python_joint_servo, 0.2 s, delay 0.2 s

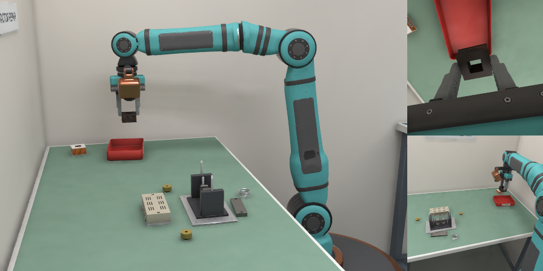R joints 7 3 91 1 86 -102, 682 -80 1019, 0 1 -100, -100 -8 0, 47. Camera 650 1530 1359, -13 -96 -26, -99 14 0
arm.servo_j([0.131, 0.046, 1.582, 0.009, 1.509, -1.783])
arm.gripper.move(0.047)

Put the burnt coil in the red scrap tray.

arm.servo_j([0.187, 0.089, 1.668, 0.003, 1.378, -1.839])
arm.gripper.move(0.039)
